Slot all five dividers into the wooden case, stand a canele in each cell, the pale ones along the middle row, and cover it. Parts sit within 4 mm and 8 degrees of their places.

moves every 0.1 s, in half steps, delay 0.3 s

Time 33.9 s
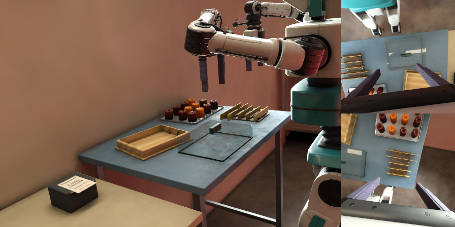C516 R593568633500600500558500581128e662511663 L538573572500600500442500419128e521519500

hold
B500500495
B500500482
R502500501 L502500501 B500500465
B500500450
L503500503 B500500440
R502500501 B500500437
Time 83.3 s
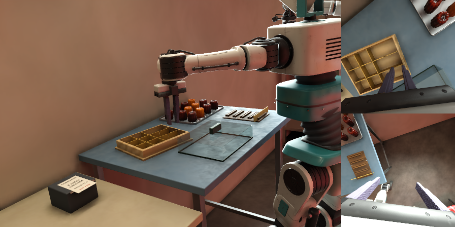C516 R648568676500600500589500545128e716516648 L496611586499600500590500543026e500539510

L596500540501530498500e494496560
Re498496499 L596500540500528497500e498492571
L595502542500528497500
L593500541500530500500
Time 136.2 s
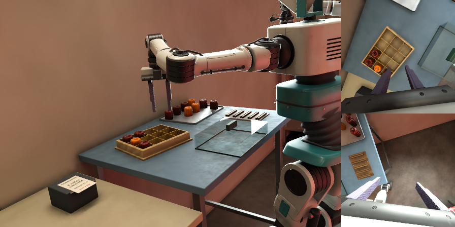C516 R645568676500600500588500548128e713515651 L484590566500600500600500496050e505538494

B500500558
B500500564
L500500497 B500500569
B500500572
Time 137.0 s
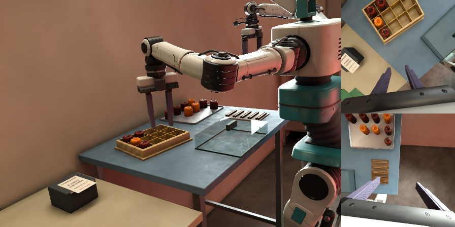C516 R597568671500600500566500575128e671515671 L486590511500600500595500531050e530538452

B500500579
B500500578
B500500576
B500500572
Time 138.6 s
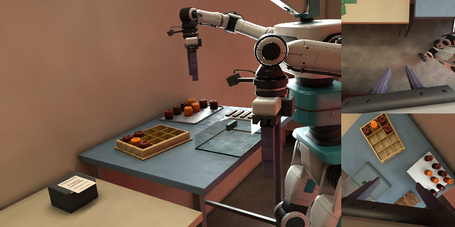C516 R520568610500600500495500600128e573515661 L550590417500600500547500588050e623538406

hold
R500504513500504500460
R500510528502508501460
R500520554503516503460
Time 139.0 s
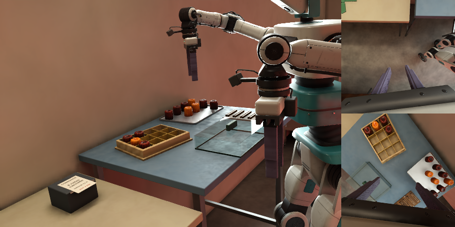C516 R519568610500600500495500600128e573515661 L550590417500600500547500588050e623538405

R500528575503522503500
R502534592503526503460
R501536599505530504461
R500536601506530505500
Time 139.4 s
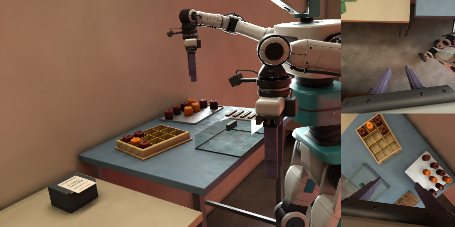C516 R519570616499600501502499600109e576517664 L550590417500600500547500588050e623538405

R500538601506530505500e547524528
R500538604503530505500
R500536604503530505500
R500536601505530507500
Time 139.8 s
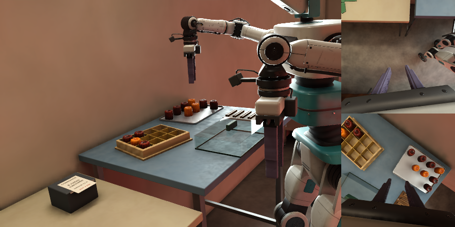C516 R519578638497600504523497597049e586525672 L550590417500600500547500588050e623538405

R500536601505530507500
R500536601505530507500
R500536601505530507500
R500536601504530508500
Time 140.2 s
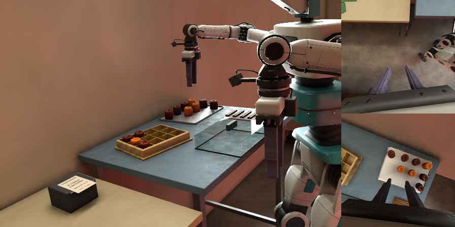C516 R519586661494600508546496589049e595530677 L550590417500600500547500588050e623538405

R500536601504528508500
R500538601504528508500
R498540597502528507500
R499552577502522507500
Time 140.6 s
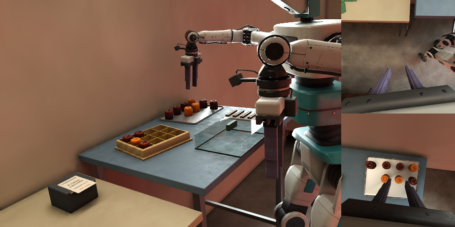C516 R519595684491599512565497576049e600535679 L550590417500600500547500588050e623538405

R499562551503514505500
R500552526502508504500
R498534506
R498518499
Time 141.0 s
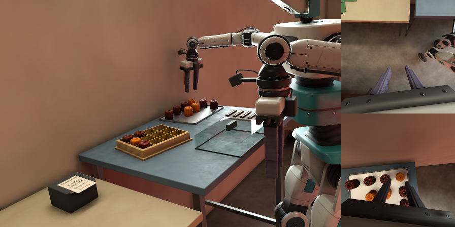C516 R520605704489598515579499561049e601537679 L550590417500600500547500588050e623538405

hold
hold
hold
hold
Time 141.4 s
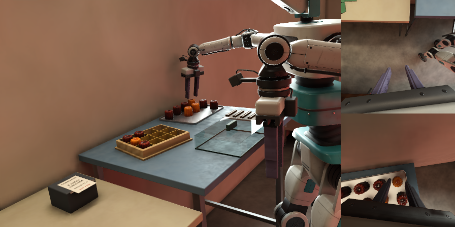C516 R520613708488598516581500558049e600538679 L550590417500600500547500588050e623538405

R500510497
R500520497
R498524496501502498500
R497522497e490494497 Le500502500
R498514499
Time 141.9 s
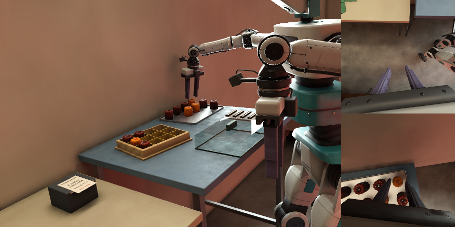C516 R520614707488598516581500558049e600538679 L550590417500600500547500588050e623538405

hold
hold
R500500500500500500493
hold
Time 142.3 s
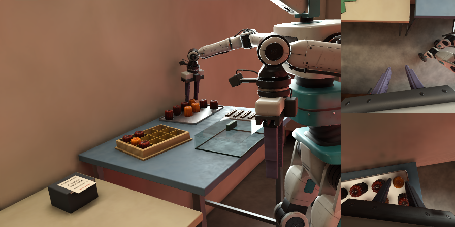C516 R519618707489598517582499558049e599537678 L550590417500600500547500588050e623538405

hold
hold
hold
hold
R500500500499500502493
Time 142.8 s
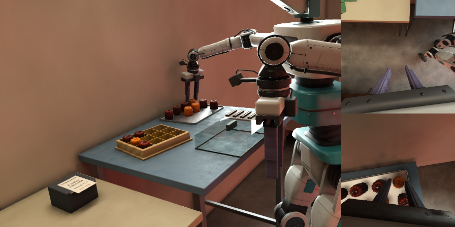C516 R519618707489598517582499558042e599537678 L550590417500600500547500588050e623538405

hold
hold
hold
hold
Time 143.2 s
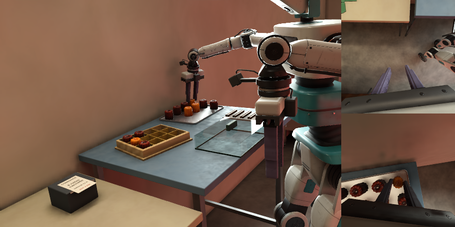C516 R519618707488598516582500558038e599537678 L550590417500600500547500588050e623538405

hold
R500488500
R500470500
R500444497
R496426489500498497500
R482440456500492497500
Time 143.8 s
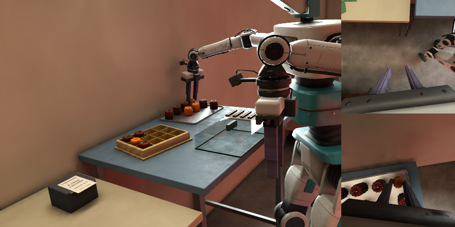C516 R519617707488598516582500558036e599537678 L550590417500600500547500588050e623538405

R468466422498486499500
R461486406500482500500
R459496402500480500500
R459500399498480499500
